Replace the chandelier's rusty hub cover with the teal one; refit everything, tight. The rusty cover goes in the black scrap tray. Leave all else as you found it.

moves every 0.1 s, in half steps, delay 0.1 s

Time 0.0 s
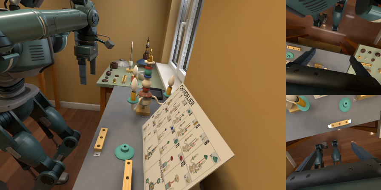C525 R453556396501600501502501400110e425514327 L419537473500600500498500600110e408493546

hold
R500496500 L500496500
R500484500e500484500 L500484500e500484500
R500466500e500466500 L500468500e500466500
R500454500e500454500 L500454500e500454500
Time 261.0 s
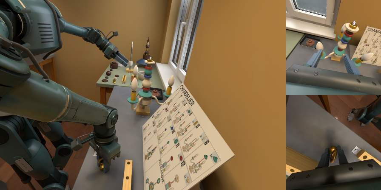C525 R481618347500600500425500566025e453518292 L485553462583556501502500400069e412529531

R501420502e475470479
R501402502500490500500
R500392500500480500500
R500390500500476503500
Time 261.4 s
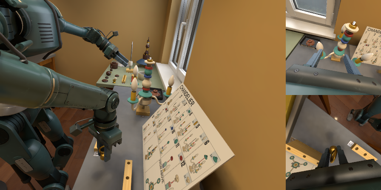C525 R481600347501600500422500562025e446512287 L485553462583556501502500400069e412529531

R500390500500474503500
R501388502500474500500
R501390502500474500500
R501390502498474501500
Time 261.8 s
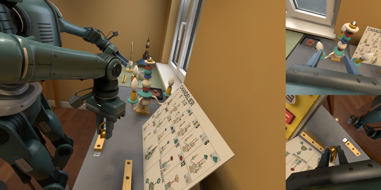C525 R481576347501600500412500547025e440509284 L485553462583556501502500400069e412529531

R501390502498474501500
R502388506501474502500
R505392514501474502500e519470513
R514398532500474500500e540458525
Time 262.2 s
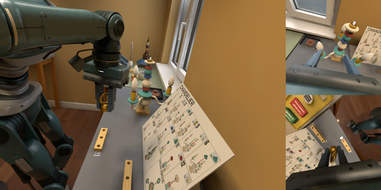C525 R481552348500600501404500529025e441505285 L485553462583556501502500400069e412529531

R520408552500476500500e555450539
R526432573498476501500e569446554
R530452589500476500500
R534472601500474500500
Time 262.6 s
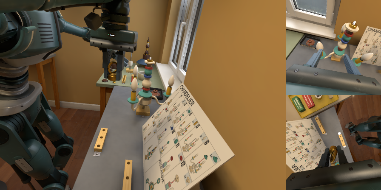C525 R486535360500600499401500511025e455494296 L485553462583556501502500400069e412529531

R535488606500474500500
R535496606502474499500
R535500606502476499500e555474589
R537500605502476499500
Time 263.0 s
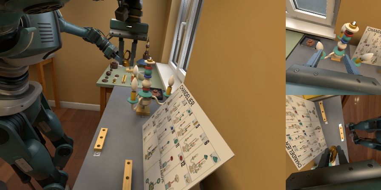C525 R493532382500600499400500491025e469487315 L485553462583556502502500400069e412529531

R537500605502474499500
R535500606502474499500
R535498606502474499500
R538498606502474499500
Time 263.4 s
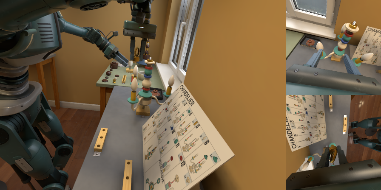C525 R500532405499600500404499473025e478485336 L485553462583556502502500400069e412529531

R538500606502476499500
R539500605502476499500
R537498605502474499500
R537498602500474497500
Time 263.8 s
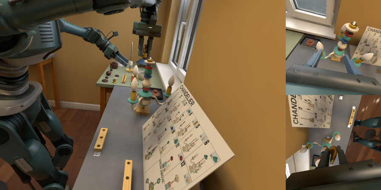C525 R507532428499600500410499456025e480487361 L485553462583556502502500400069e412529531

R537500599500476497500
R530504582500476497500
R522510561502474499500
R515516531500474500500
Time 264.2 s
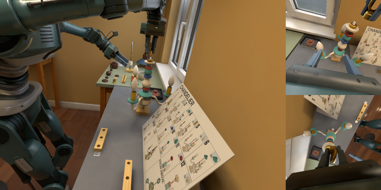C525 R513532447500600500420500440025e475490385 L485553462583556501502500400069e412529531

R508520511500476500500
R504514502
hold
R502500499
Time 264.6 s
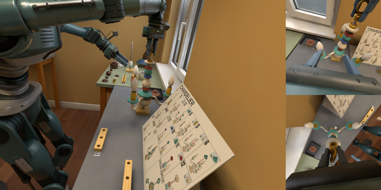C525 R515535450500600500429500430025e474492388 L485553462583556501502500400069e412529531

hold
R500500500500498500500
R500506500
R500512500
R502516499
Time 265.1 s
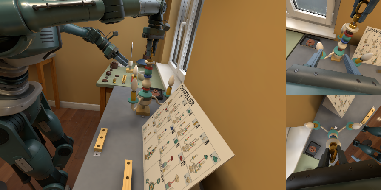C525 R515537450500600500430500429025e474492388 L485553462583556501502500400069e412529531

R500514500
R500508500
hold
hold
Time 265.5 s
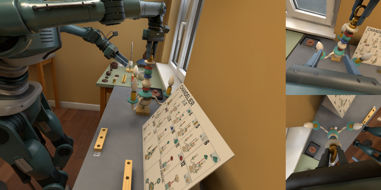C525 R515538450500600500430500429025e475493387 L485553462583556501502500400069e412529531

R500504500500544500500
R500504500499586498500
R501504502499604498500
R501504502499606498500
